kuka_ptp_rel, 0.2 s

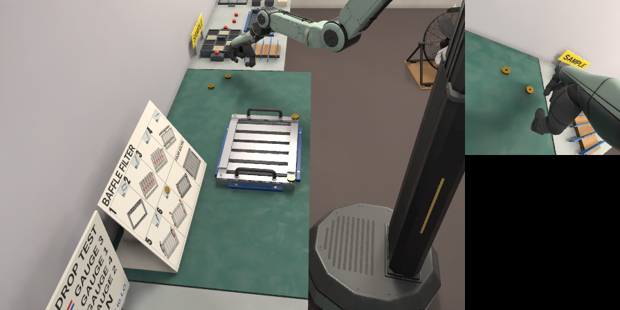R joints 36 25 63 9 -51 -16, 643 -349 70, 1 0 -100, 92 -40 1, 22, tips 22 27 129, 22 85 130, 8 53 90, -13 48 79. Torso joints 811. Base. Camera 223 1151 976, 23 -70 -67, -96 -26 -6

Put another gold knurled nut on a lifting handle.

PTP_REL {A1 0.13, A2 -0.35, A3 0.75, A4 0.13, A5 -0.32, A6 -0.11}
GRIP(22.1)
SET_base({forward 39.0, left 0.0, turn_left -0.07})
